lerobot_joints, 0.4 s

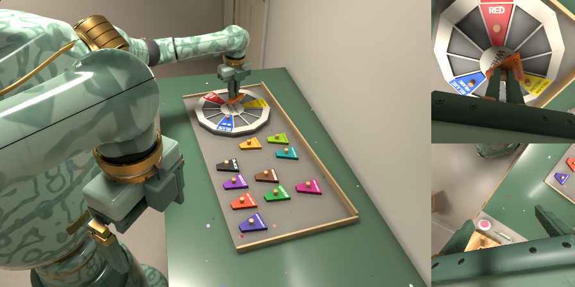R joints 126 17 -97 99 -96 106 -134, 411 -27 378, 0 0 -100, 0 100 0, 110. L joints -34 48 58 85 99 -119 -27, 158 692 93, -1 -1 -100, 47 88 -1, 11. Torso joints 341. Base. Camera 616 -193 749, -39 63 -67, 86 51 -1
{"right_j1.pos": 125.7, "right_j2.pos": 17.3, "right_j3.pos": -97.4, "right_j4.pos": 99.4, "right_j5.pos": -96.1, "right_j6.pos": 105.6, "right_j7.pos": -133.9, "right_grip.pos": 100, "left_j1.pos": -33.7, "left_j2.pos": 48.5, "left_j3.pos": 58.4, "left_j4.pos": 85.0, "left_j5.pos": 99.0, "left_j6.pos": -118.7, "left_j7.pos": -26.9, "left_grip.pos": 10, "t1.pos": 341.4, "forward.pos": 0.0, "left.pos": 0.0, "turn_left.pos": 0.0}

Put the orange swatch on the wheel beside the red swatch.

{"right_j1.pos": 125.8, "right_j2.pos": 17.3, "right_j3.pos": -97.5, "right_j4.pos": 99.4, "right_j5.pos": -96.1, "right_j6.pos": 105.6, "right_j7.pos": -133.9, "right_grip.pos": 100, "left_j1.pos": -28.1, "left_j2.pos": 53.8, "left_j3.pos": 57.2, "left_j4.pos": 66.5, "left_j5.pos": 93.5, "left_j6.pos": -112.7, "left_j7.pos": -29.9, "left_grip.pos": 0, "t1.pos": 341.0, "forward.pos": 0.2, "left.pos": -0.1, "turn_left.pos": 0.0}
